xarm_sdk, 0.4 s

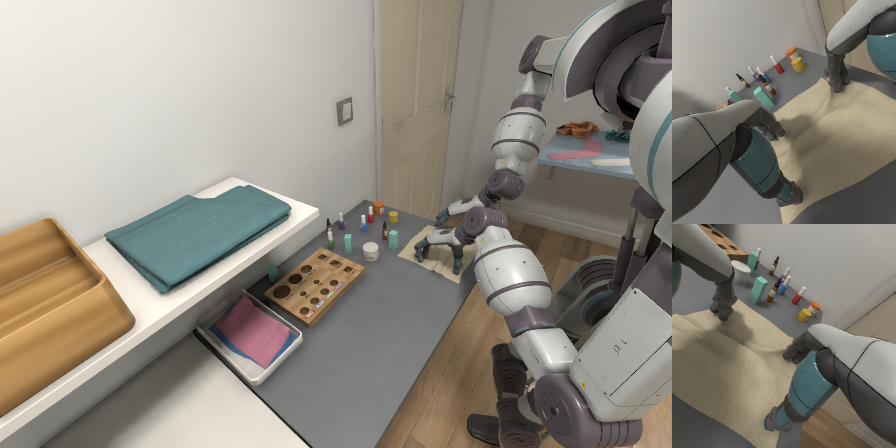R 241 -405 22, 0 0 -100, 95 -31 0, 101, tips 21 -2 154, 30 118 155, 6 122 154. L 300 -234 21, 0 -1 -100, -90 43 -1, 97, tips 21 -1 154, 29 -117 155, 6 -120 155. Base. Camera 355 606 755, 28 -78 -57, -96 -27 -9
right.set_servo_cartesian([241.0, -404.8, 22.1, 179.9, 0.1, 71.8])
right.set_gripper_position(724)
right.move_thumb(20.9, -1.8, 153.6)
right.move_index(30.1, 118.2, 154.6)
right.move_middle(5.8, 121.7, 154.2)
left.set_servo_cartesian([300.0, -234.4, 21.4, -179.7, -0.2, -115.6])
left.set_gripper_position(691)
left.move_thumb(20.9, -1.3, 153.8)
left.move_index(29.4, -116.6, 155.1)
left.move_middle(5.9, -120.2, 155.1)
base.move(0.0, 0.0, 0.0)

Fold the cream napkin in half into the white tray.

right.set_servo_cartesian([241.9, -404.9, 33.0, 179.9, 0.1, 71.8])
right.set_gripper_position(726)
right.move_thumb(21.8, -2.9, 153.1)
right.move_index(30.2, 118.7, 154.3)
right.move_middle(5.8, 119.8, 154.2)
left.set_servo_cartesian([300.4, -234.2, 32.1, -179.2, -0.1, -115.6])
left.set_gripper_position(735)
left.move_thumb(21.4, 3.0, 153.2)
left.move_index(29.4, -119.4, 154.5)
left.move_middle(5.9, -120.0, 154.0)
